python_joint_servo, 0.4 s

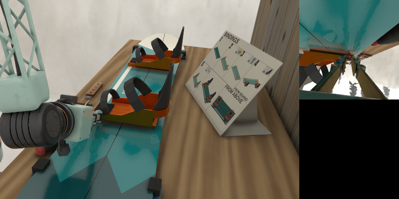R joints 125 47 118 53 73 14, -52 -566 34, 90 -4 -44, 5 100 0, 20. Torso joints 20. Base. Camera -770 -818 483, 89 9 -46, 14 -99 7
arm.servo_j([2.180, 0.819, 2.053, 0.919, 1.272, 0.239])
arm.gripper.move(0.020)
torso.move(0.020)
base.move(0.000, 0.000, 0.000)

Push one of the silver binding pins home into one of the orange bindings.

arm.servo_j([2.197, 0.791, 2.036, 0.892, 1.306, 0.271])
